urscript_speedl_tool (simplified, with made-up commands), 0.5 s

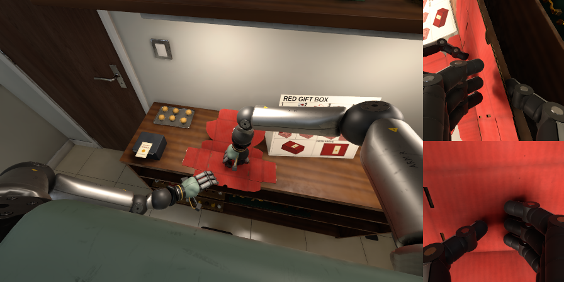R 114 688 354, 0 100 3, -98 -1 19, 19, tips 0 -16 141, 23 21 144, 0 20 145, -23 19 145. L 0 694 261, 79 42 44, -37 91 -20, 24, tips 0 21 144, 23 -20 147, 0 -20 147, -23 -20 147. Base. Head 11 55. Camera 707, 0 82 57, 100 0 0

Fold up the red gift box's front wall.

right: speedl(in_tool([0.000, 0.000, 0.007, 0.00, 0.00, 0.00]), a=5)
right: rq_move(172)
right: set_thumb([0.000, -0.028, 0.008])
right: set_index([0.000, 0.018, 0.006])
right: set_middle([0.000, 0.022, 0.006])
right: set_ring([0.000, 0.020, 0.004])
left: speedl(in_tool([-0.030, -0.097, -0.014, 0.00, 0.03, 0.01]), a=5)
left: rq_move(213)
left: set_thumb([0.000, 0.006, 0.000])
left: set_index([0.000, -0.007, 0.000])
left: set_middle([0.000, -0.007, 0.000])
left: set_ring([0.000, -0.007, 0.000])
set_base([0.000, 0.000, 0.000])
set_head([0.00, 0.00])
